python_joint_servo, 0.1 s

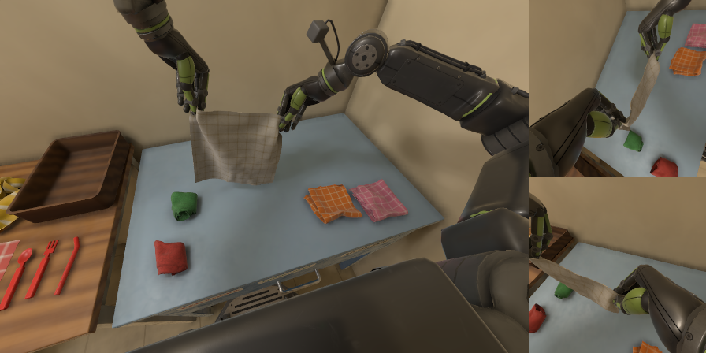R joints 95 63 -81 109 103 -61 56, 468 -162 1079, -26 58 -77, 97 12 -23, 0, tips 12 46 123, 21 49 125, 2 50 126, -13 47 121, -28 49 110. L joints 130 15 -118 75 134 -74 14, 481 29 1146, -38 15 -91, -72 56 40, 0, tips 11 -49 122, 22 -49 125, 2 -52 128, -13 -47 122, -27 -49 109. Torso joints 409. Base. Head -15 52. Camera 96 -21 1371, 59 -16 -79, -26 -97 0
right.servo_j([1.656, 1.095, -1.414, 1.894, 1.790, -1.071, 0.972])
right.gripper.move(0.000)
right.move_thumb(0.012, 0.046, 0.123)
right.move_index(0.021, 0.049, 0.125)
right.move_middle(0.002, 0.050, 0.126)
right.move_ring(-0.013, 0.047, 0.121)
right.move_little(-0.028, 0.049, 0.110)
left.servo_j([2.277, 0.261, -2.054, 1.305, 2.334, -1.286, 0.251])
left.gripper.move(0.000)
left.move_thumb(0.011, -0.049, 0.122)
left.move_index(0.022, -0.049, 0.125)
left.move_middle(0.002, -0.052, 0.128)
left.move_ring(-0.013, -0.047, 0.122)
left.move_little(-0.027, -0.049, 0.109)
torso.move(0.409)
base.move(0.000, 0.000, 0.000)
head.move(-0.263, 0.909)

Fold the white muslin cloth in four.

right.servo_j([1.695, 1.062, -1.418, 1.860, 1.788, -1.154, 0.981])
right.move_thumb(0.021, 0.085, 0.098)
right.move_index(0.018, 0.024, 0.112)
right.move_middle(0.006, 0.036, 0.118)
right.move_ring(-0.012, 0.047, 0.122)
left.servo_j([2.299, 0.274, -2.090, 1.349, 2.334, -1.239, 0.385])
left.move_thumb(0.022, -0.086, 0.098)
left.move_index(0.018, -0.023, 0.111)
left.move_middle(0.006, -0.034, 0.118)
left.move_ring(-0.013, -0.048, 0.122)
head.move(-0.265, 0.909)
